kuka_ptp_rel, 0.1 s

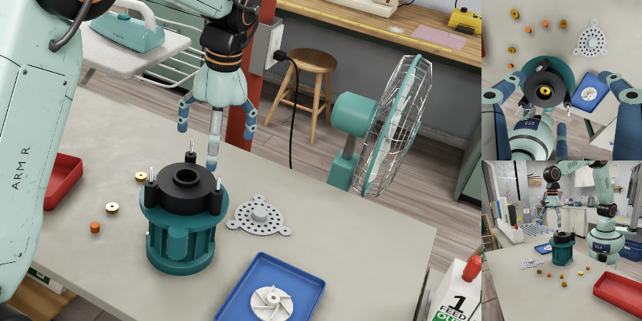R joints 26 15 92 5 64 91, 439 -214 256, 1 -1 -100, -48 -88 0, 124, tips 0 -70 147, 61 35 147, -61 35 146. Torso joints 248. Base. Camera -286 -227 733, 82 -4 -58, 4 -99 13

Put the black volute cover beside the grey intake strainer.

PTP_REL {A1 -0.81, A2 -1.65, A3 2.43, A4 -0.10, A5 -0.83, A6 0.79}
GRIP(124.2)
